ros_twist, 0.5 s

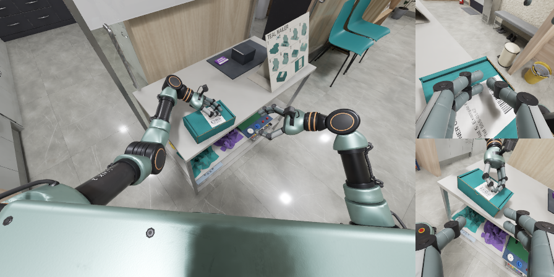R 490 -174 168, 36 74 -56, 93 -23 30, 59, tips 0 -39 146, 12 38 147, -12 38 146. L 602 -11 87, -6 -85 -53, -99 -2 14, 4, tips 0 11 145, 12 -10 147, -12 -9 146. Base. Head 4 58. Camera 122 4 627, 52 4 -85, 7 -100 0

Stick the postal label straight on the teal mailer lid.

right_twist: {linear: {x: 0.000, y: 0.000, z: 0.000}, angular: {x: 0.00, y: 0.00, z: 0.00}}
right_gripper: {position: 0.060}
right_thumb: {thumb_x: 0.000, thumb_y: 0.000, thumb_z: 0.000}
right_index: {index_x: 0.000, index_y: 0.000, index_z: 0.000}
right_middle: {middle_x: 0.000, middle_y: 0.000, middle_z: 0.000}
left_twist: {linear: {x: 0.017, y: 0.012, z: 0.029}, angular: {x: 0.04, y: -0.01, z: 0.02}}
left_gripper: {position: 0.005}
left_thumb: {thumb_x: 0.000, thumb_y: 0.000, thumb_z: 0.000}
left_index: {index_x: 0.000, index_y: 0.000, index_z: 0.000}
left_middle: {middle_x: 0.000, middle_y: 0.000, middle_z: 0.000}
cmd_vel: {linear: {x: 0.000, y: 0.000}, angular: {z: 0.000}}
head: {pan: 0.00, tilt: 0.00}
